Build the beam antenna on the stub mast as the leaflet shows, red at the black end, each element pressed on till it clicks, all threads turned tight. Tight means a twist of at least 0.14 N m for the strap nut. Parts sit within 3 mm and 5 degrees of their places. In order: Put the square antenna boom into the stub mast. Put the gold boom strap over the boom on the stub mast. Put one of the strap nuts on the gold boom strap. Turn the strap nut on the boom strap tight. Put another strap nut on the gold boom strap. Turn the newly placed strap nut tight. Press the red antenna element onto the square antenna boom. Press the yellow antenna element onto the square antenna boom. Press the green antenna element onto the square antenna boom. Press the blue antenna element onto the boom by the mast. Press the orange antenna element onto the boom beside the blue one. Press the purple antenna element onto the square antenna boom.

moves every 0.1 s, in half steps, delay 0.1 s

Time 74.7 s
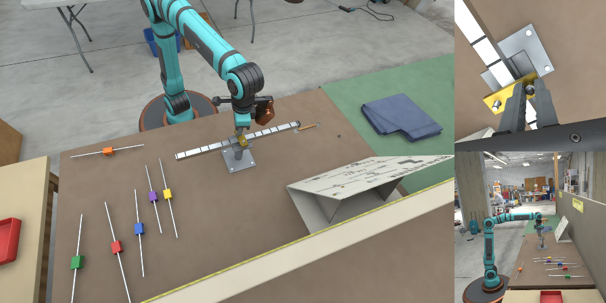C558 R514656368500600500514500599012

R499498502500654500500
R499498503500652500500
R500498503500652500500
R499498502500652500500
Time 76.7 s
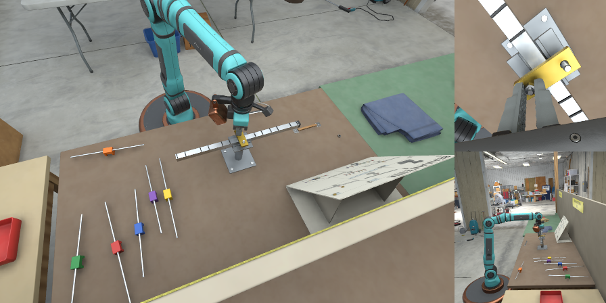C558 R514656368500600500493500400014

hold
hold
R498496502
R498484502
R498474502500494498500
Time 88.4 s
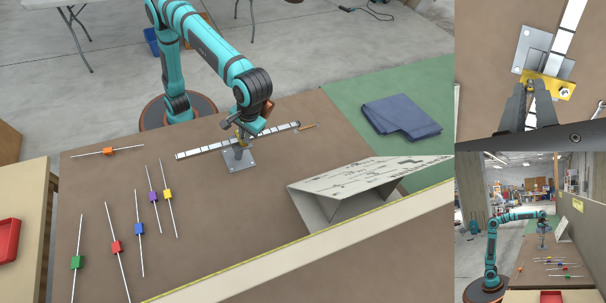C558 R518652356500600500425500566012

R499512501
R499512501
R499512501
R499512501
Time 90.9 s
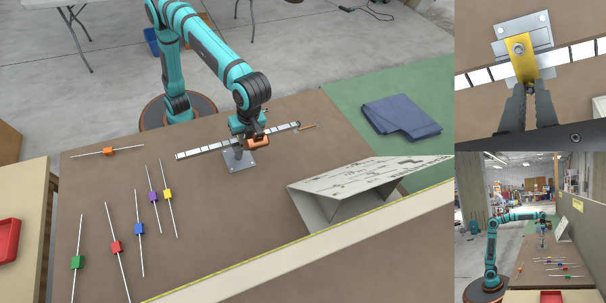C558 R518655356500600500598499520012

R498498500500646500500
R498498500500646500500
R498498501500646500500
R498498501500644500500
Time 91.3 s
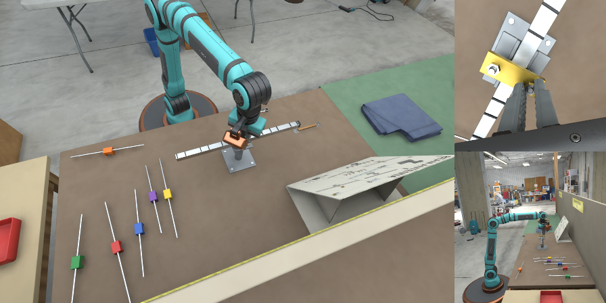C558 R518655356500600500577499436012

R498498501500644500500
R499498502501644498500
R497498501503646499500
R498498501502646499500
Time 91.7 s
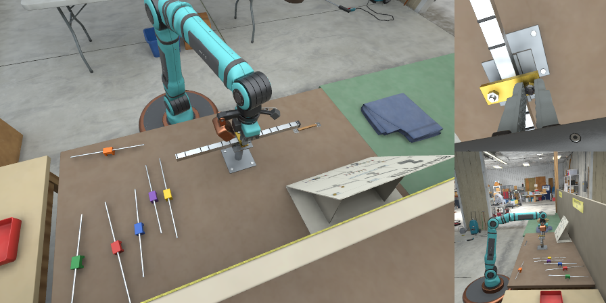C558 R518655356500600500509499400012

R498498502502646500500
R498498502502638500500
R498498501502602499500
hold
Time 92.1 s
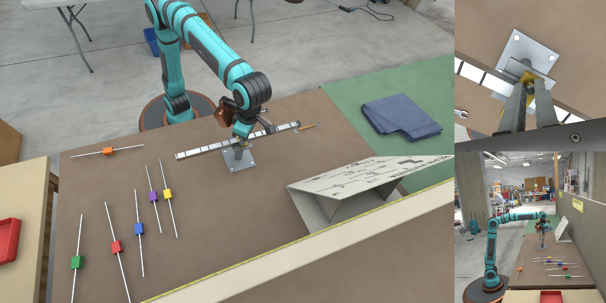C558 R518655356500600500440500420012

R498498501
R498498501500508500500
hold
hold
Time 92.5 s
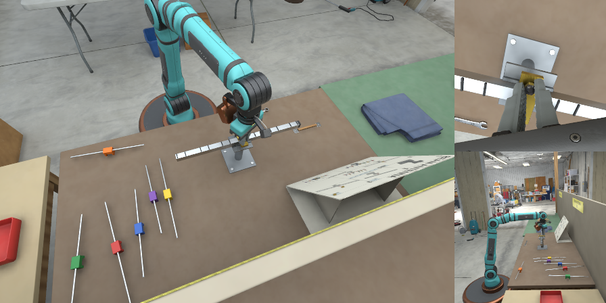C558 R518655356500600500432500427012

hold
R499498501500456500510
R499498501500412500509
R498498501500374500500
R498498501498360501500
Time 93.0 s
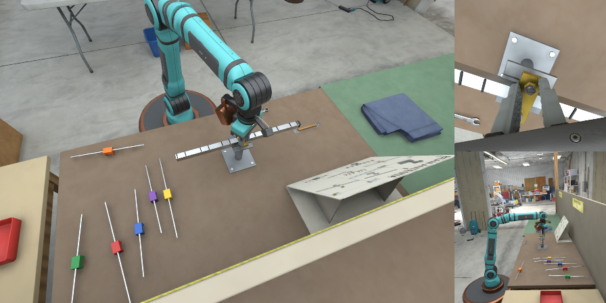C558 R518655356500600500453500412021

R499498503498354501500
R498498502498352500500
R498496502500352500500
R498496502500352500500
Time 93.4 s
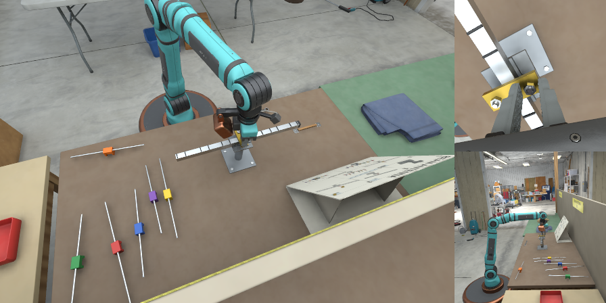C558 R518655356500600500529500404021

R497498501500352500500
R499498502498352499500
R499498501499352499500
R498496501499352498500
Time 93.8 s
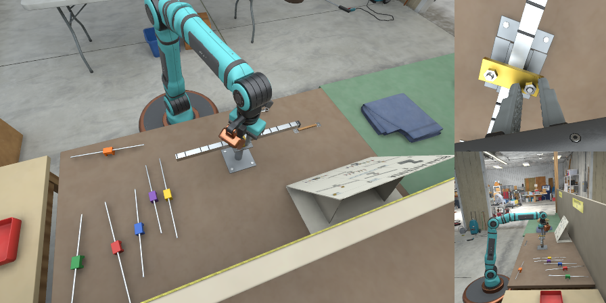C558 R518655356500600500589500455021

R499498503498352501500
R498498502498352500500
R498498502498352500500
R498496501500352500500
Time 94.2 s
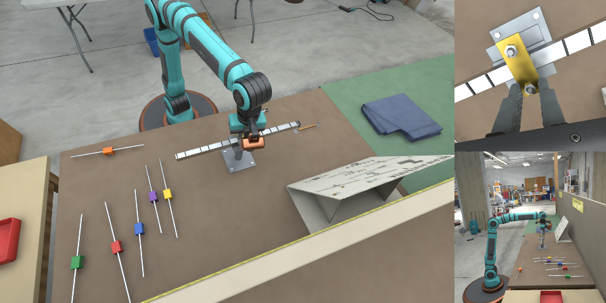C558 R518655356500600500594500533021

R497498501500352500500
R499498502500352500500
R499498501500352500500
R498496501500352500500
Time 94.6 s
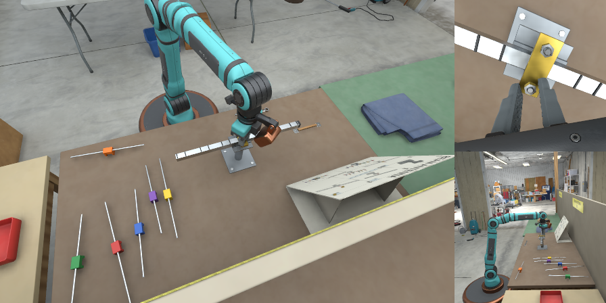C558 R518655356500600500550500586021

R498496501500352500500
R498498502500352500500
R500498502500352500500
R499498502500352500500
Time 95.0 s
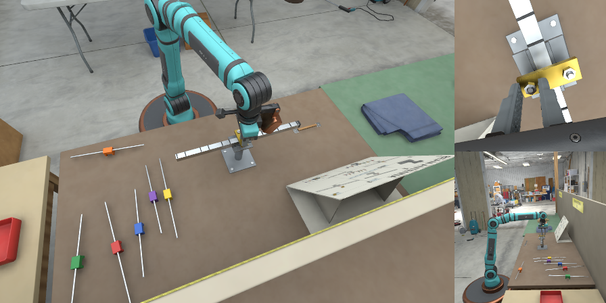C558 R518655356500600500463500593021

R499498502500352500500
R499498502500358500500
R498498501500396500500
R498498501500440500500
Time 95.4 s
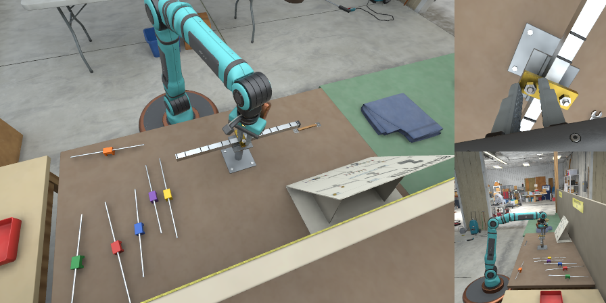C558 R518655356500600500408500540021

hold
hold
hold
R499496502500500500479
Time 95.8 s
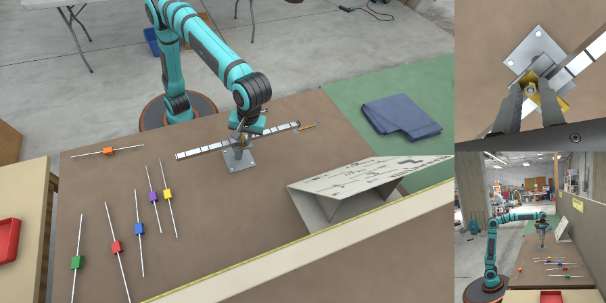C558 R518655356500600500403500523021

hold
hold
hold
R498496500500508500500
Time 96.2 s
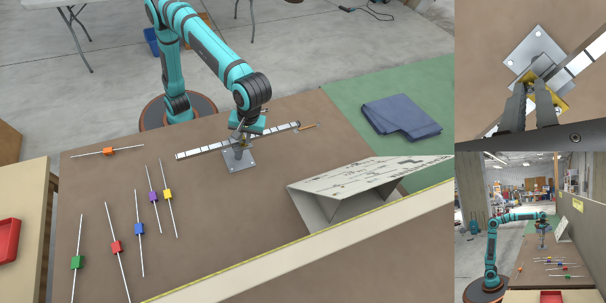C558 R518655356500600500403500523012

R498496500500544500500
R498496500500588500500
R498498501500622500500
R498498501500638500500
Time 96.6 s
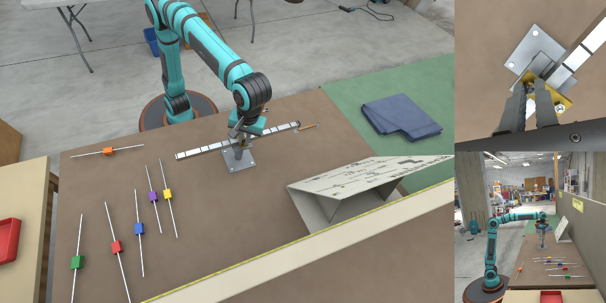C558 R518655356500600500412500548012

R498498501500644500500
R499498501500648500500
R499498502498648499500
R499498502500648500500
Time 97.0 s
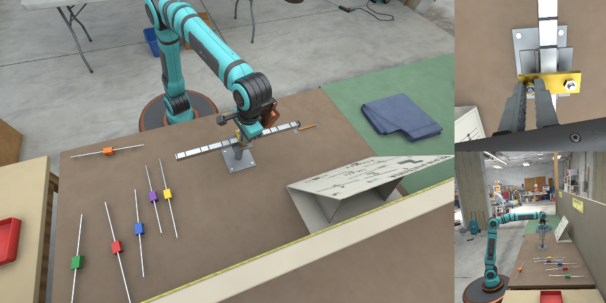C558 R518655356500600500472500596012

R500498502500648500500
R500498502500648500500
R498498500500648500500
R498498501500648500500
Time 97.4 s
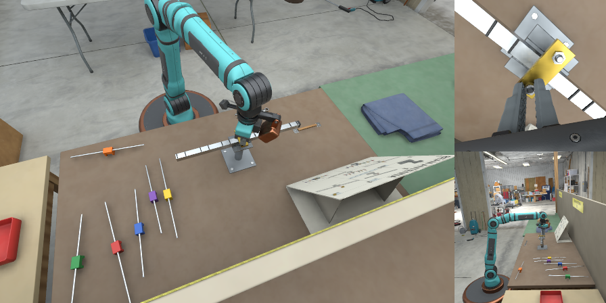C558 R518655356500600500549500587012

R498498501500648500500
R499498501500650500500
R499498502500650500500
R499498502500648500500
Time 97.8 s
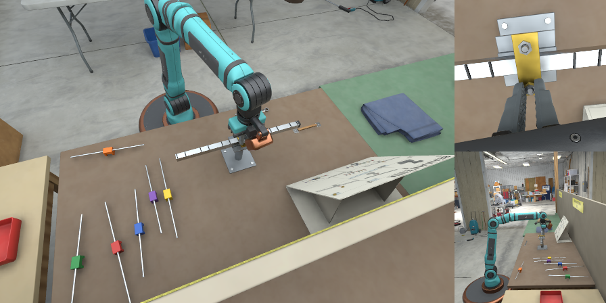C558 R518655356500600500597500524012

R500498502500648500500
R500498502500648500500
R498498501500648500500
R498498501500648500500
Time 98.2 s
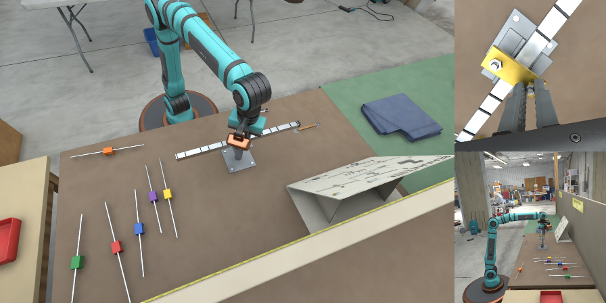C558 R518655356500600500585500447012

R498498501500648500500
R499498502500648500500
R499498502500648500500
R499498502501648498500
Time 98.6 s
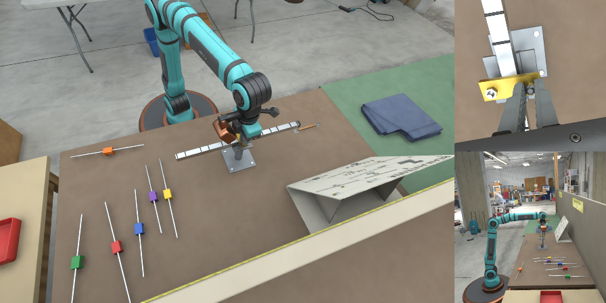C558 R518655356500600500520500402012

R500498502500648498500
R500498502502642498500
R498498501502604499500
R498498501502560499500
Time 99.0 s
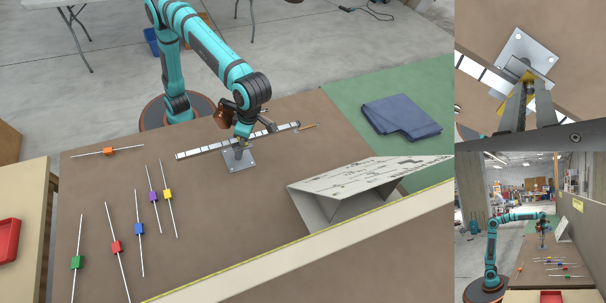C558 R518655356500600500445500416012

hold
hold
hold
R499498501500502500500
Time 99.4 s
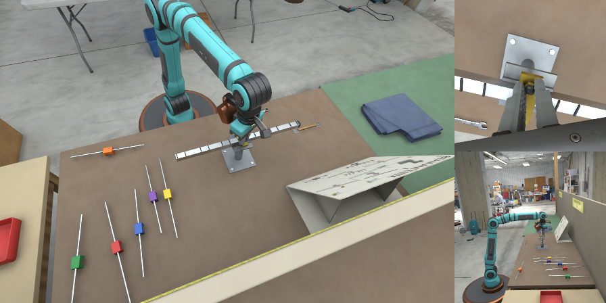C558 R518655356500600500431500427012

hold
hold
R499498501500456500510
R499498501500410500509
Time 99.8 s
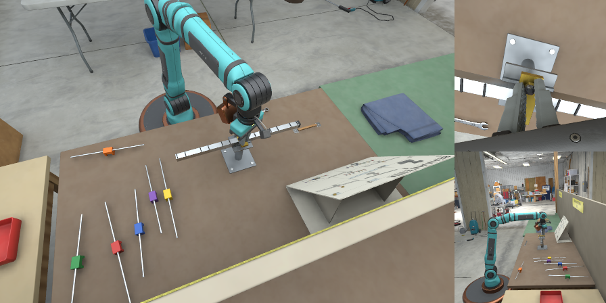C558 R518655356500600500431500427012

R498498501500374500500
R498496501499360498500
R499496503497354499500
R498496502498352500500
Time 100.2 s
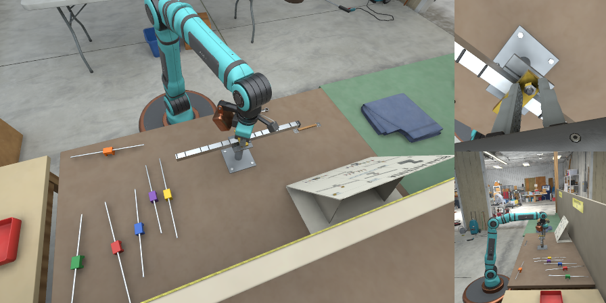C558 R518655356500600500489500401021

R498498502498352500500
R500498502500352500500
R499498502500352500500
R499498502500352500500
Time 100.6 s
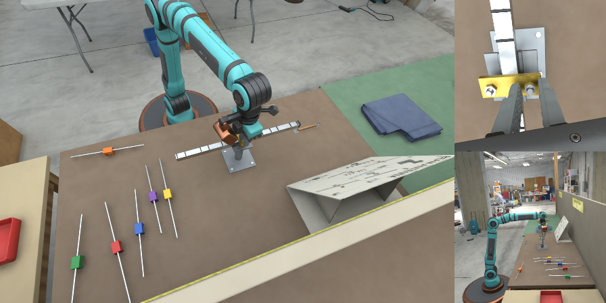C558 R518655356500600500564500423021

R499498501497352500500
R498498501497352499500
R498496501497352499500
R498496502500352500500
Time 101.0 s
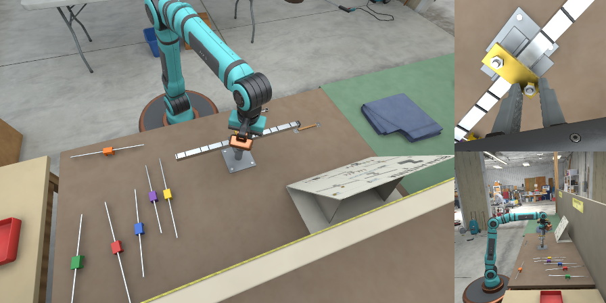C558 R518655356500600500599500483021

R498498502500352500500
R498498501500352500500
R497498501500352500500
R499498502500352500500
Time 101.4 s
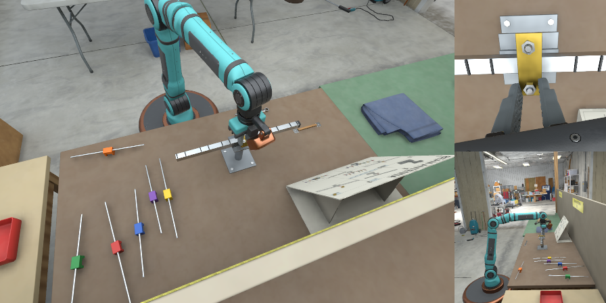C558 R518655356500600500581500559021

R499498501500352500500
R498498501500352500500
R498498501500352500500
R498496502500352500500
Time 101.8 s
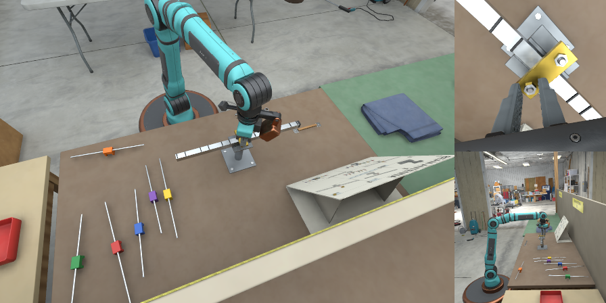C558 R518655356500600500513500599021

R498496502500352500500
R499496502500352500500
R499498502500352500500
R499498502500358500500
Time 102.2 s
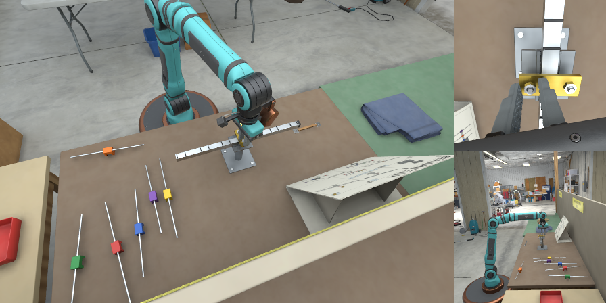C558 R518655356500600500430500572021

R498498501500396500500
R498498501500440500500
hold
hold
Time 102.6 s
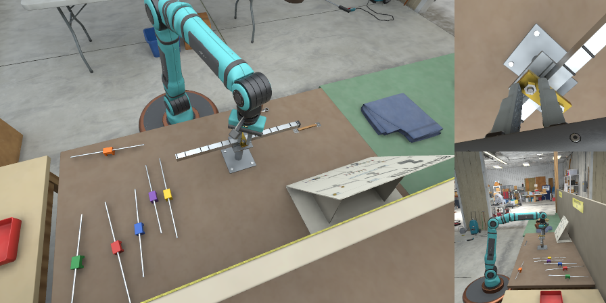C558 R518655356500600500403500525021

hold
R498498500500500500479
hold
hold
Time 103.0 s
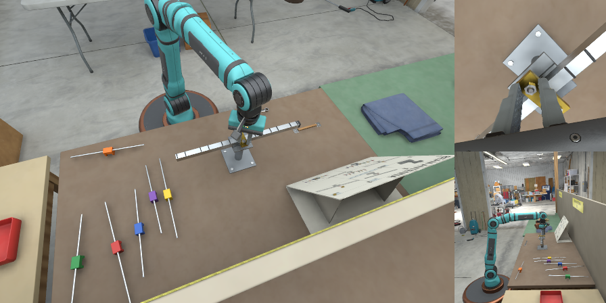C558 R518655356500600500403500524018

hold
R499498502500506500500
R499498502500544500500
R499498502500588500500
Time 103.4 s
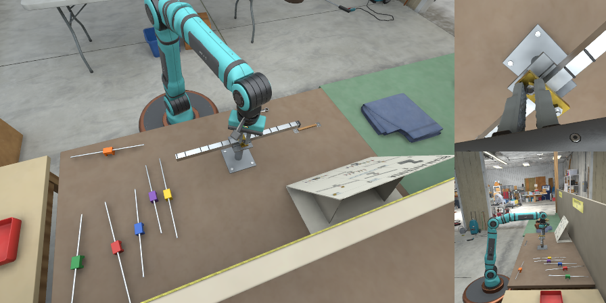C558 R518655356500600500404500529012

R499498502500622500500
R498498501500638500500
R498498501500644500500
R499498501500648500500
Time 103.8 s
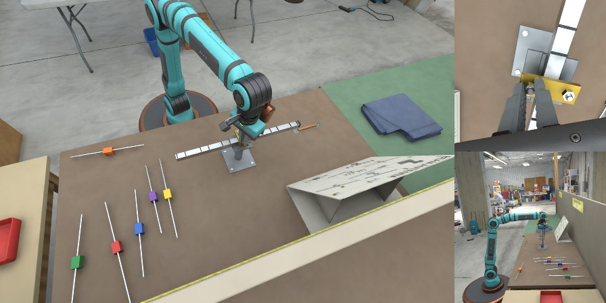C558 R518655356500600500437500577012

R499498502498648499500
R499498502499648497500
R500498502500648498500
R500498502500648498500
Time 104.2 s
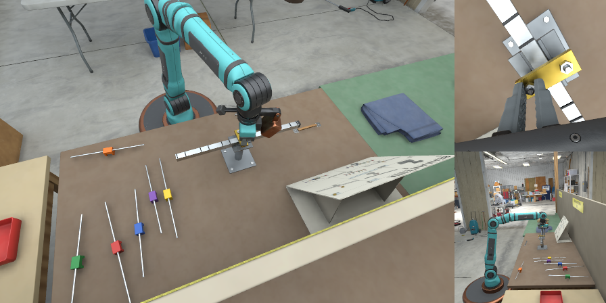C558 R518655356500600500522500598012

R498498500500648500500
R498498501500648500500
R498498501500648500500
R499498501500648500500
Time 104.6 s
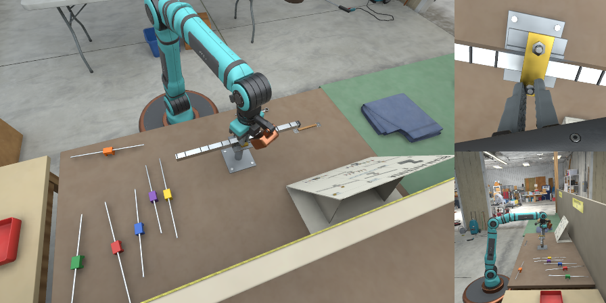C558 R518655356500600500580500560012

R499498502500648500500
R499498502500648500500
R500498502500648500500
R500498502500648500500
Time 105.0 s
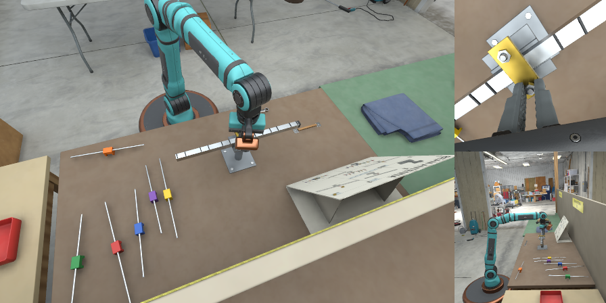C558 R518655356500600500597500474012

R498498501500648500500
R498498501500648500500
R498498501500648500500
R499498502500648500500
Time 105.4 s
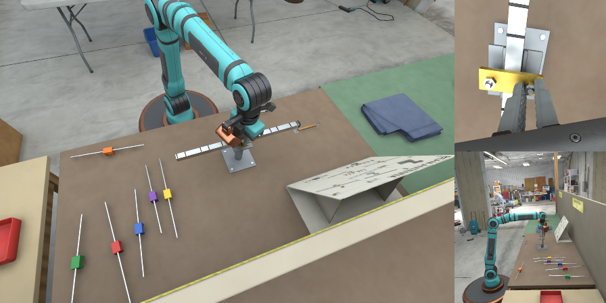C558 R518655356500600500549500413012

R499498502501648498500
R499498502501648498500
R500498502500648498500
R498498502502642500500
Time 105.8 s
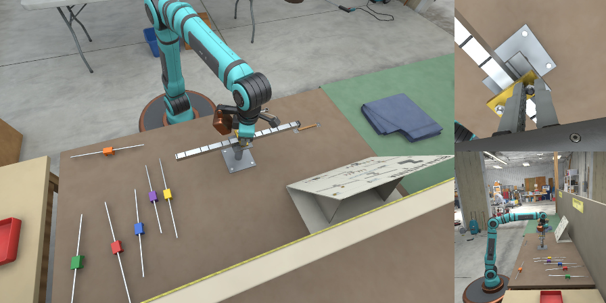C558 R518655356500600500471500404012

R498498501502604499500
R498498501502560499500
hold
hold
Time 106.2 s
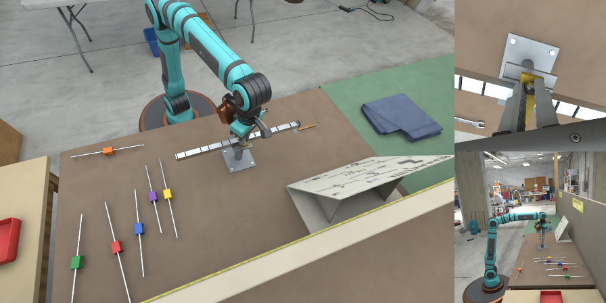C558 R518655356500600500432500427012

hold
hold
R499498501500456500510
R499498501500412500509
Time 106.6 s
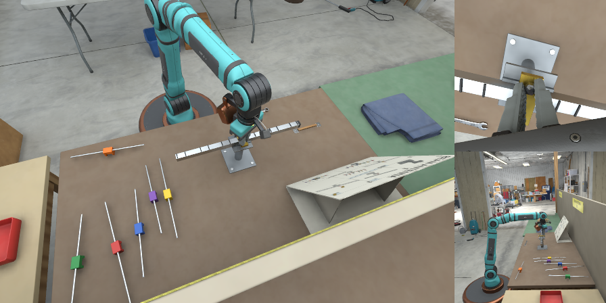C558 R518655356500600500434500425022

R498498501500374500500
R498496501498360501500
R499496503498354501500
R498498502498352500500
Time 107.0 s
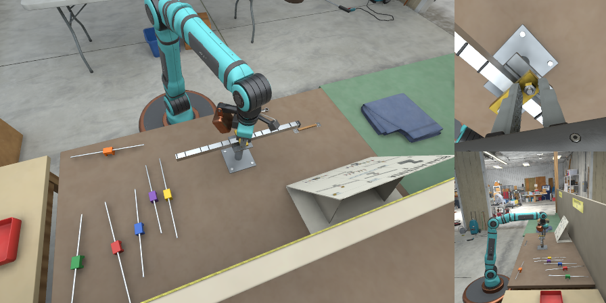C558 R518655356500600500499500400021

R500498502500352500500
R500498502500352500500
R499498502500352500500
R499498502498352499500
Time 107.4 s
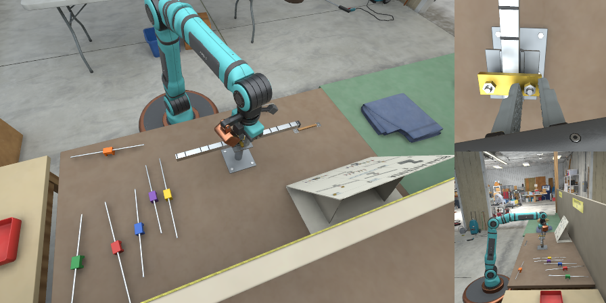C558 R518655356500600500572500430021

R499498501499352499500
R498496501499352498500
R498496501500352500500
R498498502500352500500
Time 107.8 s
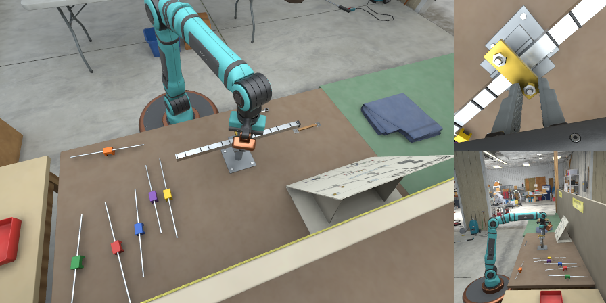C558 R518655356500600500600500503021

R498498502500352500500
R498498501500352500500
R497498501498352499500
R499498502498352499500
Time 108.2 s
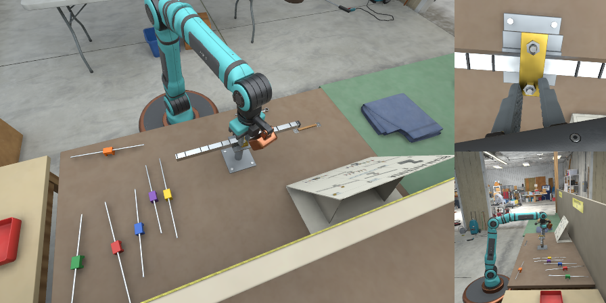C558 R518655356500600500567500574021

R499498501500352500500
R498496501500352500500
R498498501500352500500
R498498502500352500500
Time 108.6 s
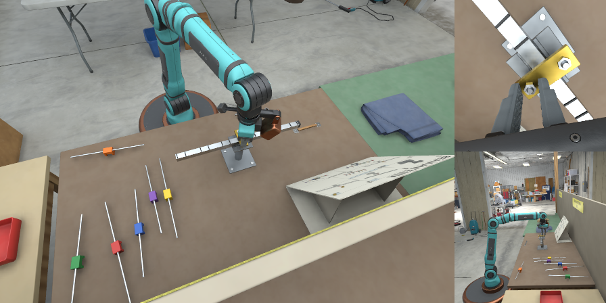C558 R518655356500600500493500600021

R498498502500352500500
R498496501500352500500
R499496502500352500500
R499498502500360500500
